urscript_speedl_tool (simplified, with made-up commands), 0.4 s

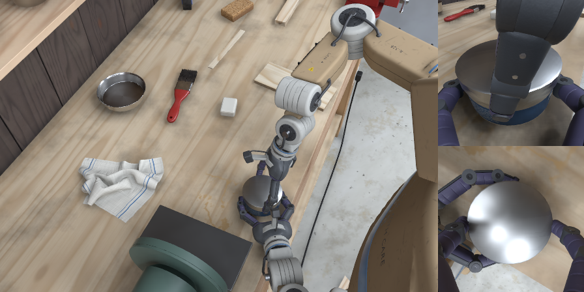R 81 967 598, -25 96 -8, -9 6 99, 93, tips 0 -56 146, 0 53 147. L 81 1001 592, -14 25 96, 99 1 14, 87, tips 0 50 146, 0 -53 148. Camera 1019, -2 79 61, 100 3 0

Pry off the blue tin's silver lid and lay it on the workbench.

right: speedl(in_tool([0.005, -0.001, -0.017, 0.21, -0.02, 0.08]), a=5)
right: rq_move(97)
right: set_thumb([0.000, 0.000, 0.000])
right: set_index([0.000, 0.000, 0.000])
left: speedl(in_tool([-0.001, 0.000, 0.000, 0.00, 0.00, 0.00]), a=5)
left: rq_move(110)
left: set_thumb([0.000, 0.002, 0.003])
left: set_index([0.000, 0.001, -0.003])
